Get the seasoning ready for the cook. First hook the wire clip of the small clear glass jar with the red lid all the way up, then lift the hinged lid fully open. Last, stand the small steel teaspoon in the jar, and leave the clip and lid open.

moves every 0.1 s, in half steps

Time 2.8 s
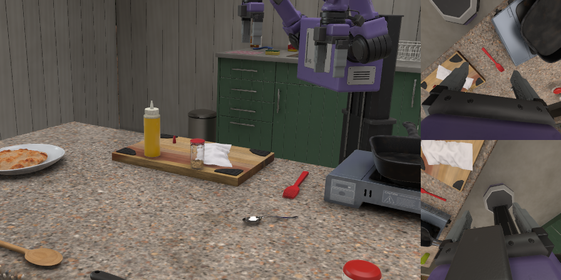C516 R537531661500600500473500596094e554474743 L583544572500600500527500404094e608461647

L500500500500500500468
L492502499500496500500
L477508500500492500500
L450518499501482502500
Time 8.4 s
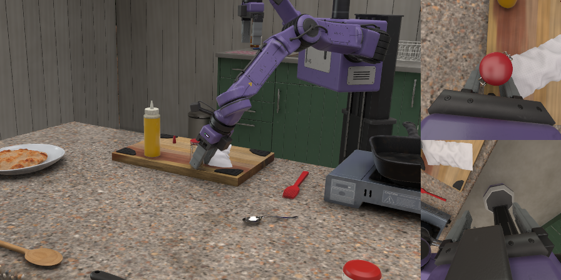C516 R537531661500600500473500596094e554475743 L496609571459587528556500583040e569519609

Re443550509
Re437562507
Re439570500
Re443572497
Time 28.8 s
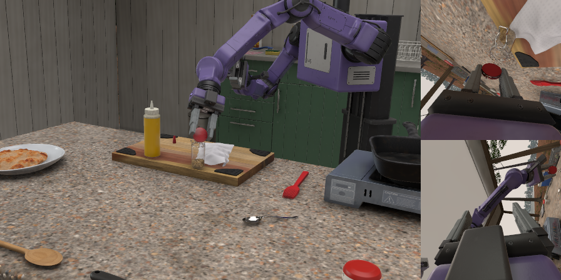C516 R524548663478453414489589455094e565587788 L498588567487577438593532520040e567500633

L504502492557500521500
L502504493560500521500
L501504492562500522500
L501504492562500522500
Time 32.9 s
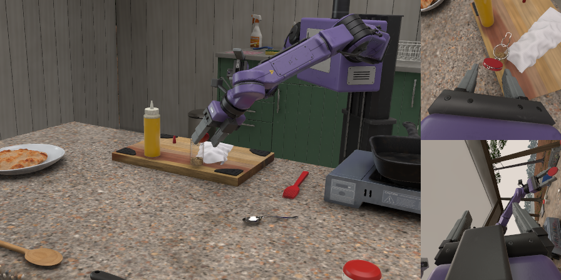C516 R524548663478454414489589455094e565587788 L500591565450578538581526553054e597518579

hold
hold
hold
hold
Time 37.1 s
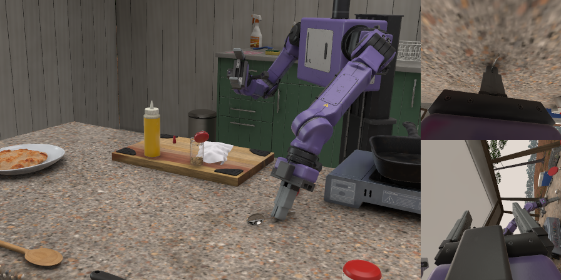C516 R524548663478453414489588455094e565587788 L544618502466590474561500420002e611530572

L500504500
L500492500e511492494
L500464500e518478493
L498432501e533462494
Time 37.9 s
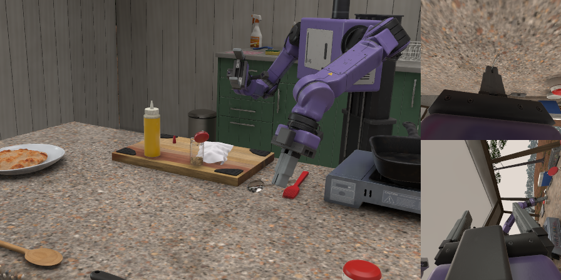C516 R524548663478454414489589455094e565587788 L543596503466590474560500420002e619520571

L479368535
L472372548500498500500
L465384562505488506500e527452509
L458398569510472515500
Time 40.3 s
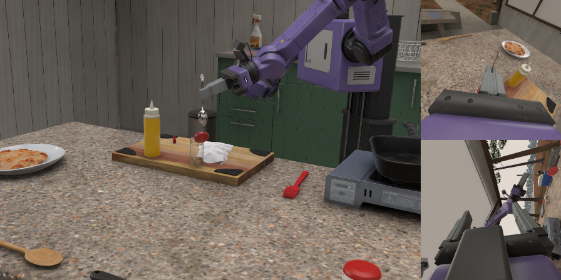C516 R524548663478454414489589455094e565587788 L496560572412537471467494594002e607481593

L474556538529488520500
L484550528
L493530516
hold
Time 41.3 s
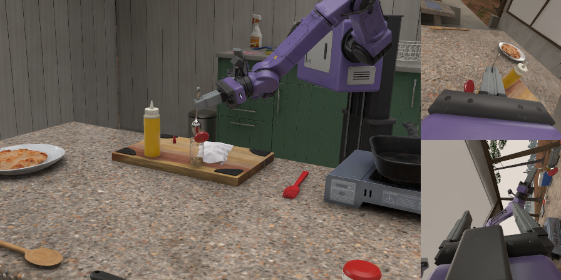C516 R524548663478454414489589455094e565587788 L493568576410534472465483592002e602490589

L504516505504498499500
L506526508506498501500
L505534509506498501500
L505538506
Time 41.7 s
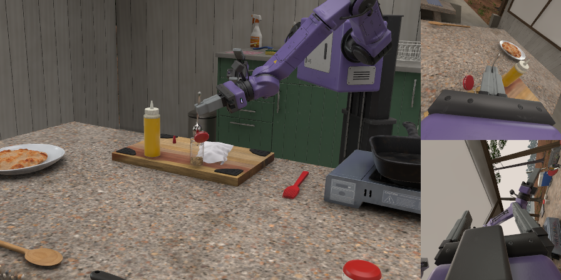C516 R524548663478454414489589455094e565587788 L494573578411535471463481591002e601492588

L502538503
L500538500e483518498
L500538500
L501540502
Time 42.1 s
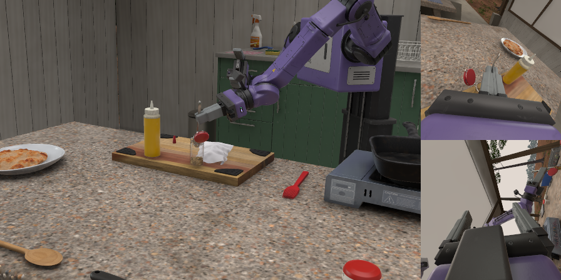C516 R524548663478454414489589455094e565587788 L494579578411535471463480591002e598496587

L501540502
L500540500
L500542500e490534488
L500538500e496534485
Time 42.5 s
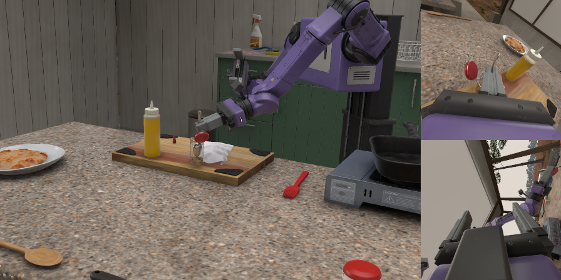C516 R524548663478454414489589455094e565587788 L494585578411535471463480591002e595500586

L500528500e503528485
Le504520489
L501508502
hold
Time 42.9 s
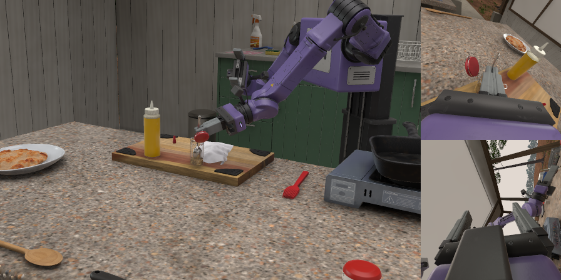C516 R524548663478454414489589455094e565587788 L494589578411535471463480591002e596504584

hold
hold
hold
hold
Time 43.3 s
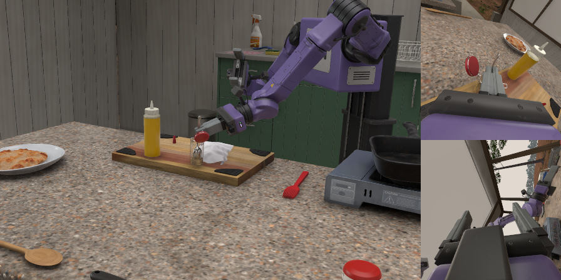C516 R524548663478454414489589455094e565587788 L494589578411535471463480591002e596505584

hold
hold
hold
hold
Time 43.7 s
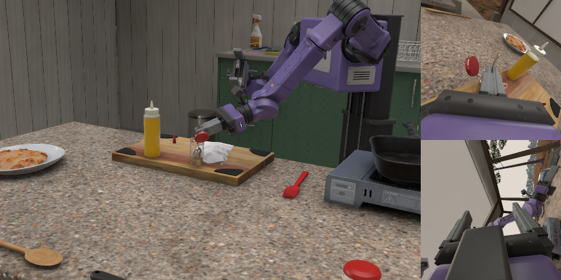C516 R524548663478454414489589455094e565587788 L494589578411535471463480591002e596505584

hold
hold
hold
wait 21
L500500500502500499512
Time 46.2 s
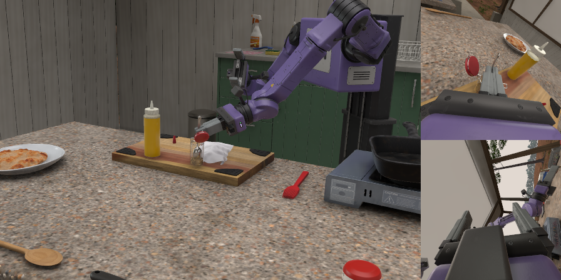C516 R524548663478454414489589455094e565587788 L494589578411535471463480591002e596505584

hold
hold
L506498501
L517496505500500500526
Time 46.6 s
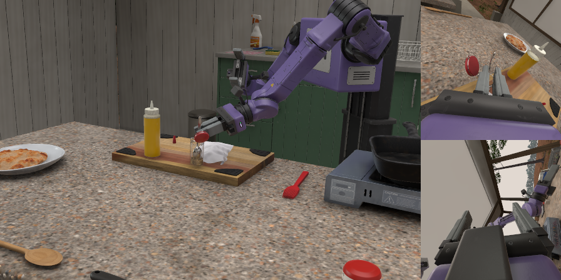C516 R524548663478454414489589455094e565587788 L494589578411536472463480591014e596504584

L534492511
L554484516498500501520
L572468522
L585450527e572450488
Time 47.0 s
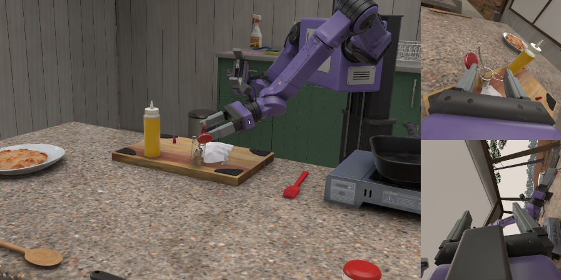C516 R524548663478454414489589455094e565587788 L500587580411535472463480591060e602501582

L584440528500500500500
L574442525
L551458518
hold
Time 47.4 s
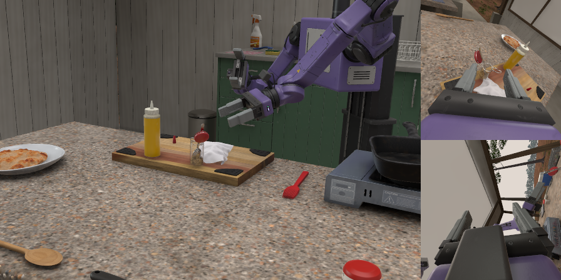C516 R524548663478453414489589455094e565587788 L515578584411535472463480591060e614493581

L510492502
hold
hold
hold
hold
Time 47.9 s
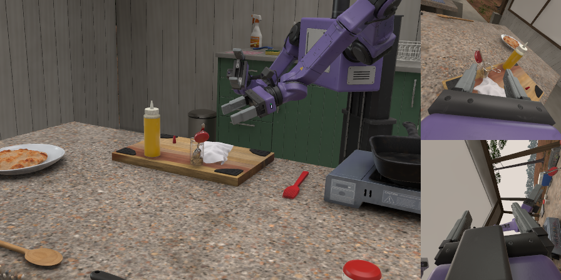C516 R524548663478454414489589455094e565587788 L516577585411535472463480591060e615492581

hold
hold
hold
hold
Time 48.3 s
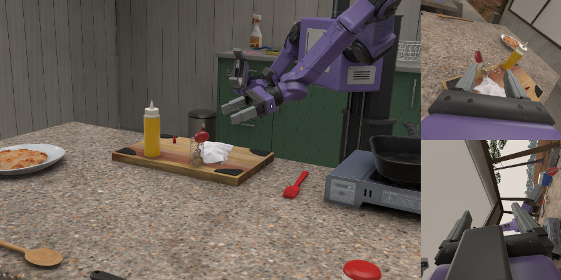C516 R524548663478454414489589455094e565587788 L516577585411535472463480591060e615492581

hold
hold
hold
hold
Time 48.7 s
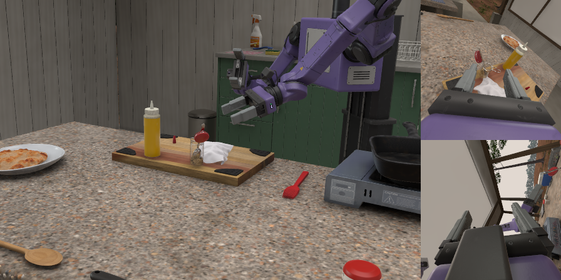C516 R524548663478454414489589455094e565587788 L516577585411535472463480591060e615492581

hold
hold
hold
hold
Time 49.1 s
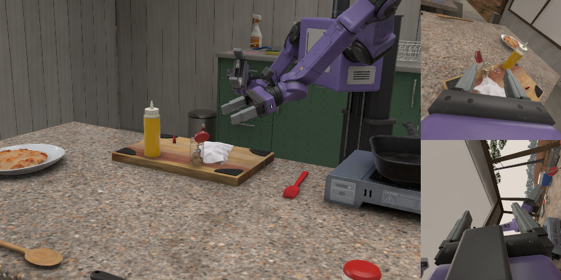C516 R524548663478454414489589455094e565587788 L516577585411535472463480591060e615492581

hold
hold
hold
hold
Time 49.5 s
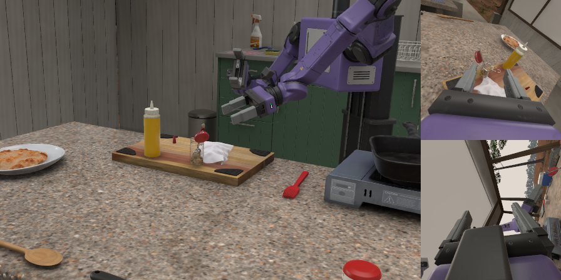C516 R524548663478454414489589455094e565587788 L516577585411535472463480591060e615492581

hold
hold
hold
hold
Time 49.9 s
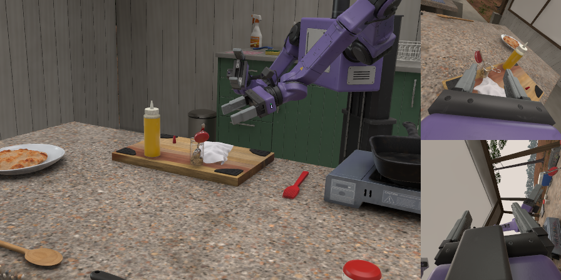C516 R524548663478454414489589455094e565587788 L516577585411535472463480591060e615492581

hold
hold
hold
hold
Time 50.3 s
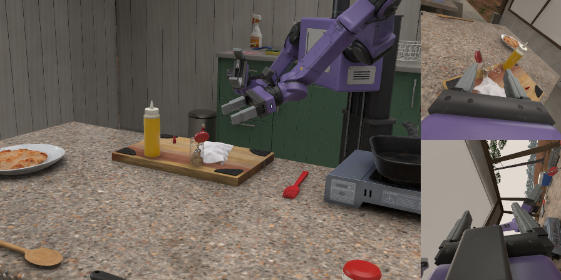C516 R524548663478454414489589455094e565587788 L516577585411535472463480591060e615492581

hold
hold
hold
hold
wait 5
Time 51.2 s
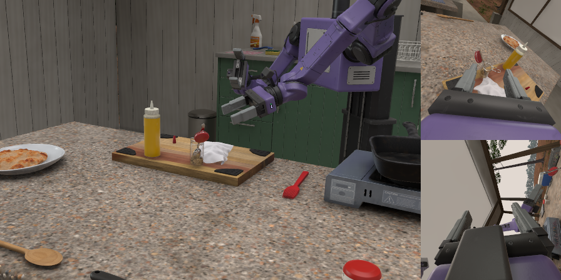C516 R524548663478454414489589455094e565587788 L516577585411535472463480591060e615492581

hold
hold
hold
hold
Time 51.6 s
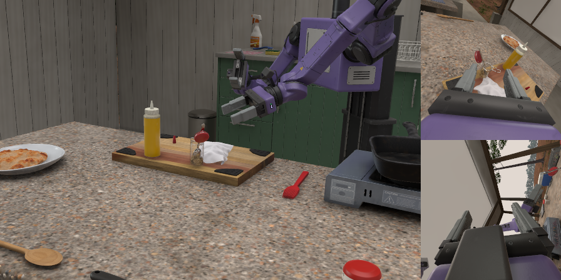C516 R524548663478454414489589455094e565587788 L516577585411535472463480591060e615492581

hold
hold
hold
hold
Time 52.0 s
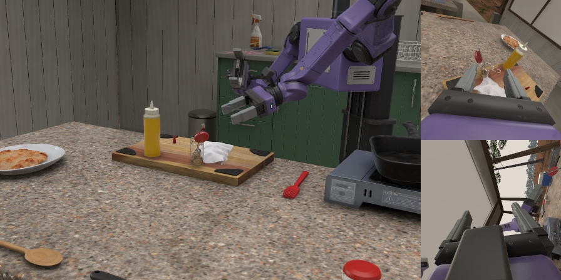C516 R524548663478454414489589455094e565587788 L516577585411535472463480591060e615492581

hold
hold
hold
hold
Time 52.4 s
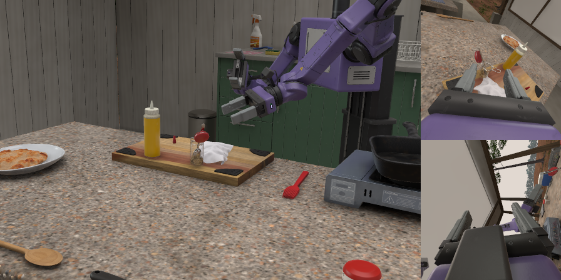C516 R524548663478454414489589455094e565587788 L516577585411535472463480591060e615492581

done
